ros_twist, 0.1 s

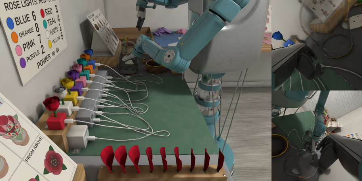R 398 -220 257, 24 0 -97, 0 100 0, 8, tips 18 31 107, 18 63 108, 6 43 74. L 454 -97 42, -3 -10 -99, -95 31 0, 8, tips 18 -30 107, 18 -64 108, 6 -43 74. Base. Camera 383 1013 512, 3 -88 -48, -100 -2 -3

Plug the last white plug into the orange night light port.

right_twist: {linear: {x: 0.000, y: 0.000, z: 0.000}, angular: {x: 0.00, y: 0.00, z: 0.00}}
right_gripper: {position: 0.008}
right_thumb: {thumb_x: 0.000, thumb_y: 0.000, thumb_z: 0.000}
right_index: {index_x: 0.000, index_y: 0.000, index_z: 0.000}
right_middle: {middle_x: 0.000, middle_y: 0.000, middle_z: 0.000}
left_twist: {linear: {x: 0.005, y: -0.005, z: -0.056}, angular: {x: 0.00, y: 0.00, z: 0.00}}
left_gripper: {position: 0.009}
left_thumb: {thumb_x: 0.000, thumb_y: 0.000, thumb_z: 0.000}
left_index: {index_x: 0.000, index_y: 0.000, index_z: 0.000}
left_middle: {middle_x: 0.000, middle_y: 0.000, middle_z: 0.000}
cmd_vel: {linear: {x: 0.000, y: 0.000}, angular: {z: 0.00}}
